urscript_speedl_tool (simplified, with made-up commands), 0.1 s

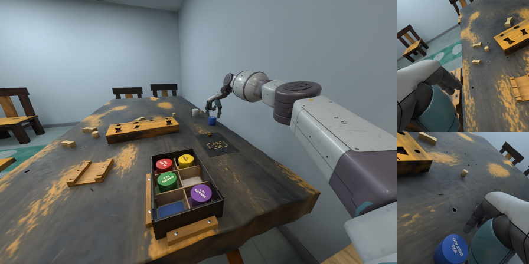R 106 269 915, 1 100 0, -75 1 66, 45, tips 21 13 153, 22 102 155, 9 55 92. L -480 38 171, 0 100 0, 56 0 -83, 119, tips 21 14 152, 30 -130 154, 6 -130 154. Base. Head -34 24. Camera 1324, 0 41 91, 100 0 0

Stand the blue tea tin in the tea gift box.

right: speedl(in_tool([0.005, 0.002, 0.022, -0.03, 0.02, -0.09]), a=5)
right: rq_move(158)
right: set_thumb([0.000, 0.000, 0.000])
right: set_index([0.000, 0.000, 0.000])
right: set_middle([0.000, 0.000, 0.000])
left: speedl(in_tool([0.000, 0.000, 0.000, 0.00, 0.00, 0.00]), a=5)
left: rq_move(0)
left: set_thumb([0.000, 0.000, 0.000])
left: set_index([0.000, 0.000, 0.000])
left: set_middle([0.000, 0.000, 0.000])
set_base([0.000, 0.000, 0.00])
set_head([0.00, 0.00])
